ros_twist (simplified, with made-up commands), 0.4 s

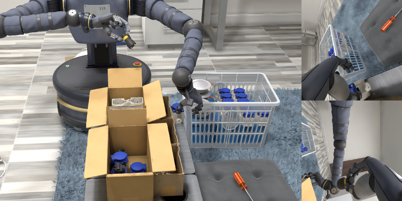R 409 119 632, 59 62 -51, -38 77 51, 14, tips 16 31 124, 25 59 126, 7 62 125, -10 43 56, -22 42 51. L 536 377 337, -34 -30 -89, 26 -94 22, 60, tips 15 -9 124, 24 -84 125, 6 -84 125, -10 -40 66, -21 -39 59. Camera 1984 111 1254, -86 7 -51, 7 100 1

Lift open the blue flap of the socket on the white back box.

right_twist: {linear: {x: 0.000, y: 0.000, z: 0.000}, angular: {x: 0.00, y: 0.00, z: 0.00}}
right_gripper: {position: 0.001}
right_thumb: {thumb_x: 0.000, thumb_y: 0.000, thumb_z: 0.000}
right_index: {index_x: 0.000, index_y: 0.000, index_z: 0.000}
right_middle: {middle_x: 0.000, middle_y: 0.000, middle_z: 0.000}
right_ring: {ring_x: 0.000, ring_y: 0.000, ring_z: 0.000}
right_little: {little_x: 0.000, little_y: 0.000, little_z: 0.000}
left_twist: {linear: {x: 0.009, y: 0.059, z: 0.021}, angular: {x: -0.30, y: -0.52, z: -0.39}}
left_gripper: {position: 0.060}
left_thumb: {thumb_x: 0.000, thumb_y: 0.000, thumb_z: 0.000}
left_index: {index_x: 0.000, index_y: 0.000, index_z: 0.000}
left_middle: {middle_x: 0.000, middle_y: 0.000, middle_z: 0.000}
left_ring: {ring_x: 0.000, ring_y: 0.000, ring_z: 0.000}
left_little: {little_x: 0.000, little_y: 0.000, little_z: 0.000}
